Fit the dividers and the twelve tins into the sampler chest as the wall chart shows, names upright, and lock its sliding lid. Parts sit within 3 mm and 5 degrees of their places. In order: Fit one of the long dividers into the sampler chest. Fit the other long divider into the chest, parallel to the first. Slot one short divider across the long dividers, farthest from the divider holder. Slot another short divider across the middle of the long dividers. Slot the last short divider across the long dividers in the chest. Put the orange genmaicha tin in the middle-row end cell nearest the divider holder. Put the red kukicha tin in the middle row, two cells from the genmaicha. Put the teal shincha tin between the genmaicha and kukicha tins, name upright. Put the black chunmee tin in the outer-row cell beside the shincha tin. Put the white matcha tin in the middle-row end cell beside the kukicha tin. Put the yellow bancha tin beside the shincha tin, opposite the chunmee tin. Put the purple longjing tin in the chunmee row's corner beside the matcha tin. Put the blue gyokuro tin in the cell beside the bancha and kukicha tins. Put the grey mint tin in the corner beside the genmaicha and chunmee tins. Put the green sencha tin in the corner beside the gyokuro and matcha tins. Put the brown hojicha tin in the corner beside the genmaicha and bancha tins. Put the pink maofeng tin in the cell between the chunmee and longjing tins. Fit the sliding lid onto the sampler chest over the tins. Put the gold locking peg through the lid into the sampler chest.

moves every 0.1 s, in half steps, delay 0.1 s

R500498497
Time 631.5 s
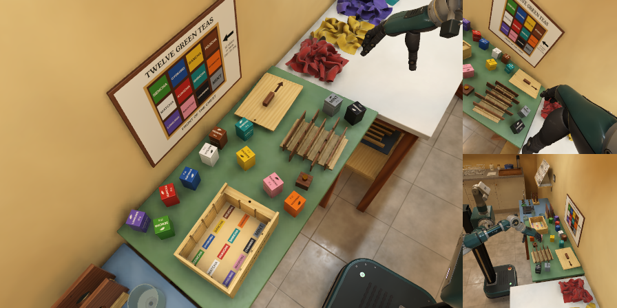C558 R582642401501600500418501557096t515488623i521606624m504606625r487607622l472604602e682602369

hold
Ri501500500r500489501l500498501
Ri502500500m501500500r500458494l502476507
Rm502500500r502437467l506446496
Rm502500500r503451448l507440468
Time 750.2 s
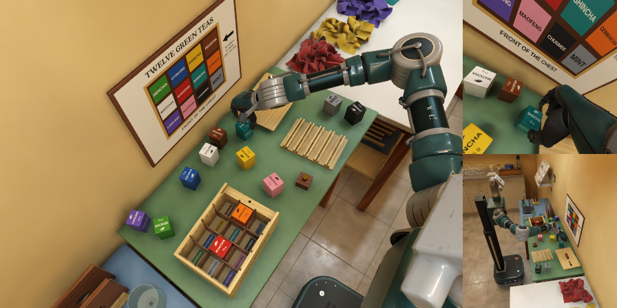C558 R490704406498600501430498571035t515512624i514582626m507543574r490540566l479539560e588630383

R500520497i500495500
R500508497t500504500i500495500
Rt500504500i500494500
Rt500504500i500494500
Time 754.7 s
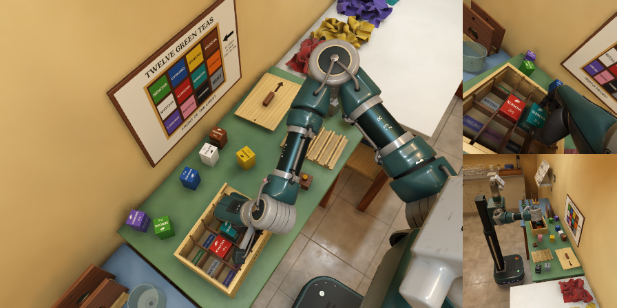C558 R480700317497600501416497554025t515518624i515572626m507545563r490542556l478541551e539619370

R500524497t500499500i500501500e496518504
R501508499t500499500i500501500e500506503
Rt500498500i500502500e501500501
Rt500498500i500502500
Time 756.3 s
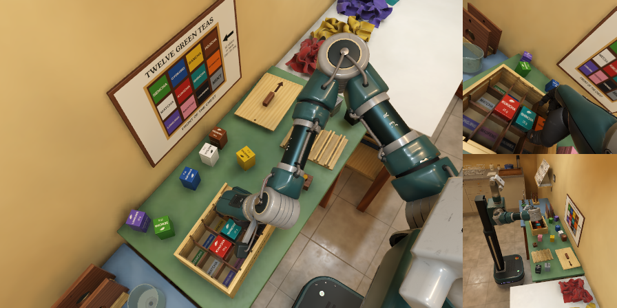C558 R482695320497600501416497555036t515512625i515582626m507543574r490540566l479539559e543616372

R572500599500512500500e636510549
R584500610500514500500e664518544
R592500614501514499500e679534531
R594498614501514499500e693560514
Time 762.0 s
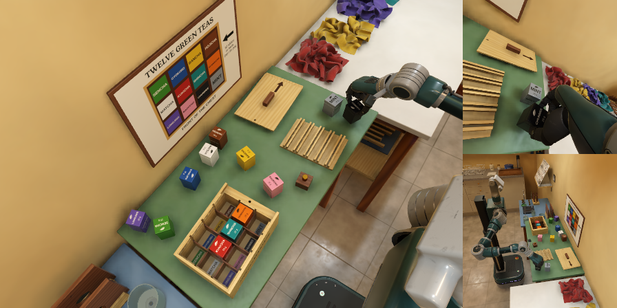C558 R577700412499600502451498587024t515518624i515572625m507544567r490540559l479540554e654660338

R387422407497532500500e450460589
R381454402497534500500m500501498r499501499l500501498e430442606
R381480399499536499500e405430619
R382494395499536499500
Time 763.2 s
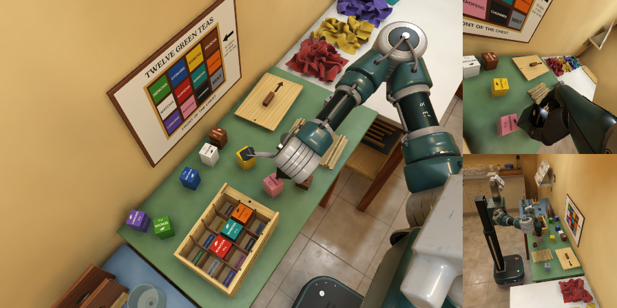C558 R516684352500600502518498598025t515518624i515572625m507545563r490543556l478542551e568618380

R423496373499536499500e344402377
R431498379497532500500e378394354
R440498390497530500500e410390331
R446498404496526502500e435412338
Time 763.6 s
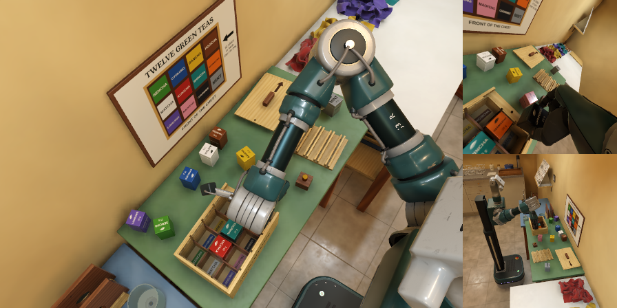C558 R500684327502600503540497591025t515518624i515572625m507545563r490543556l478542551e535597356

R454498419496522502500e456448369
R469498448496514502500e473478422
R483500471e485494463
R495500490499502501500
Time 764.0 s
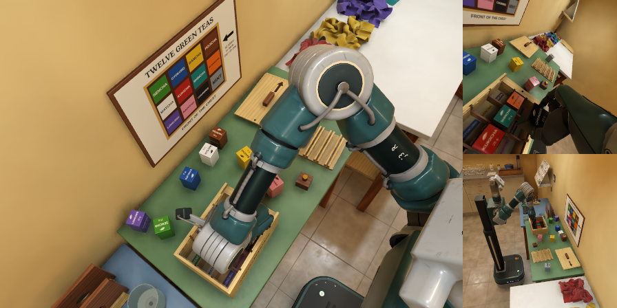C558 R491684312501600502554497584025t515518624i515572625m507545563r490543556l478542551e524584329

hold
R501498499500500500500
hold
hold
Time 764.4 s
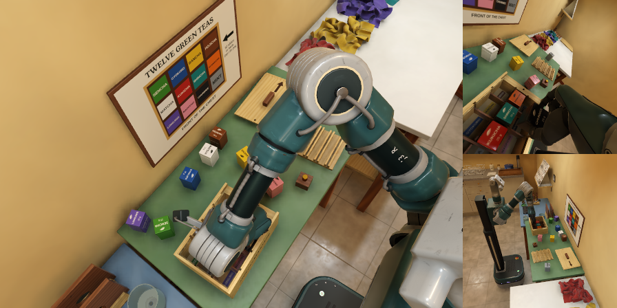C558 R490684311501600502555498584025t515518624i515572625m507545563r490543556l478542551e524584327

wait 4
R503500497
Rt500513498i502488498
R503500497
hold
hold
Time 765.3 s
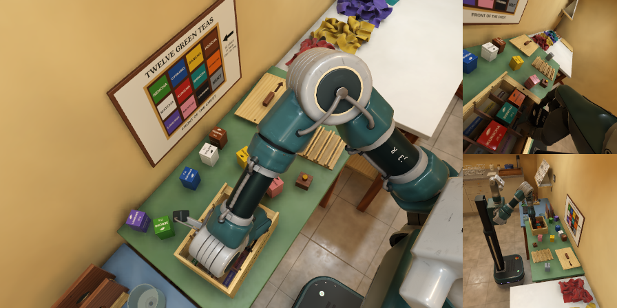C558 R491684311501600502555498584025t515518624i515572626m507545563r490543556l478542551e524584328

hold
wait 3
R503500500501502499500e499496489
R503500500503504500500
R503500497
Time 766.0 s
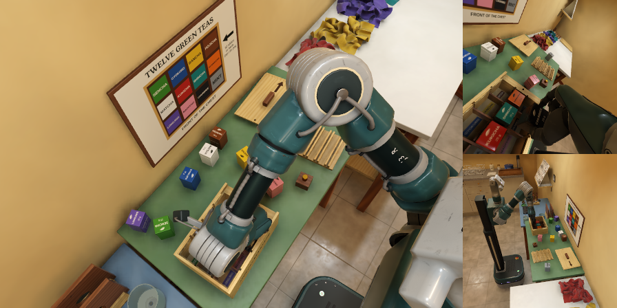C558 R491684311502600502555497583025t514519624i515572626m507545563r490543556l478542551e524583327

R501504496
R501512499e492504491
R500530500e485506478
R501546499e477510466
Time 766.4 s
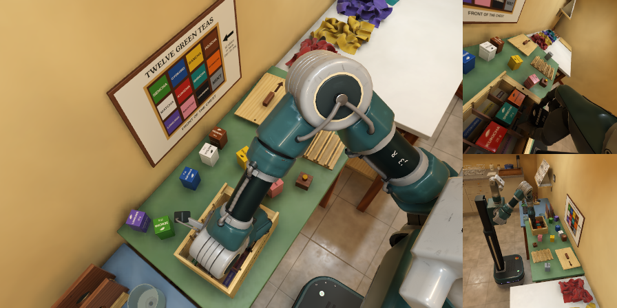C558 R491686311501600503556497583025t514519624i515572626m507545563r490543556l478542551e523583325

R501560496e469518459
R501564496e468522458
R500562497e468524458
R501556499500500500500t501510498i501490498e472524462
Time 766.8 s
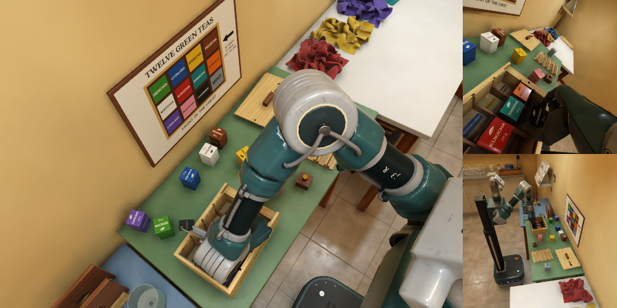C558 R491698311502600503556497583025t514519624i515572626m507545563r490543556l478542551e518586318

R501540499t500503500i500497500e479520473
R501522499t500499500i500501500e488512484
R501508499t500499500i500501500
Rt500498500i500502500
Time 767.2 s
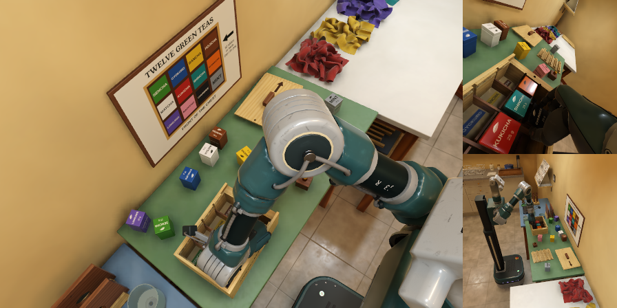C558 R491705311502600503556497583027t514517624i515574626m507545563r490543556l478542551e514589312

Rt500498500i500502500
Rt500495500i500506500m500500502r500499501l500499501
Ri500507500m500499506r500500503l501497503
Rt501497500r500499504l500499504
Rm500500506r500498507l500499503
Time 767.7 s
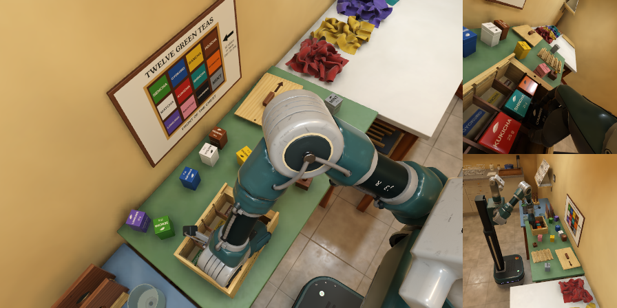C558 R491705311502600503556497583034t514513624i515580626m507544565r490543557l478540552e514590311

R501494499m500500506l501500505
R501480499r500500503e509494514
R501464499r500500502l501500504e517486526
R501448501l500500502e523482537
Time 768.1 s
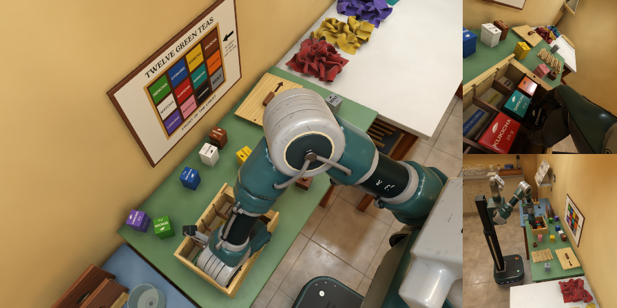C558 R491704311502600503556497583036t515511624i515582626m507543573r490541564l479539557e514589312

R498450509500494500500e524486545
R490470523500484500500r500499501e517500553
R480490549500466500500e514516574
R465498581500446500500e523534612
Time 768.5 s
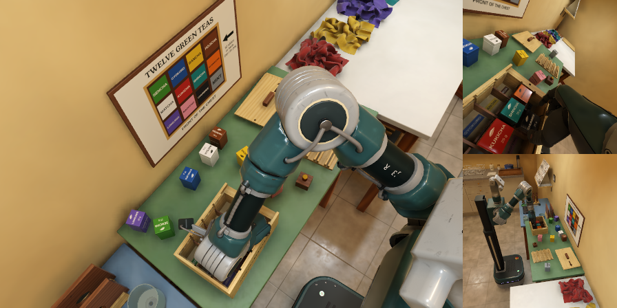C558 R490695313501600503552497585036t515511624i515582626m507544574r490541565l479539559e519586321

R454498612500426500500e544548646
R445500631499414501500e570564665
R443498639500408503500e596576666
R441498641500404503500e618588656
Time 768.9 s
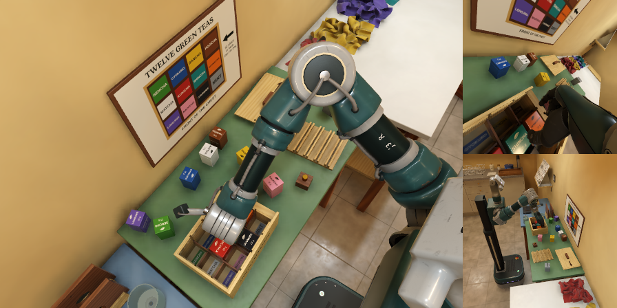C558 R481695333501600502508498600036t515511624i515582626m507544574r490540566l479539559e527595347

R441498641502404504500e633598637
R441498641502404504500e626590602
R445498636502410504500
R450496619503420505500e578554542
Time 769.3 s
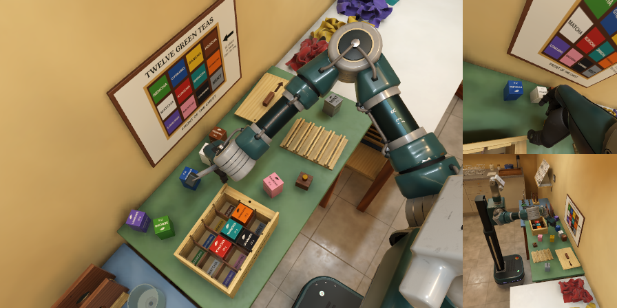C558 R470695361500600500446500584036t515511624i515582626m507544574r490540566l479539559e551613374

R461502591503436505500e545550527
R474514560502458504500
R485522532502476504500
R492526509
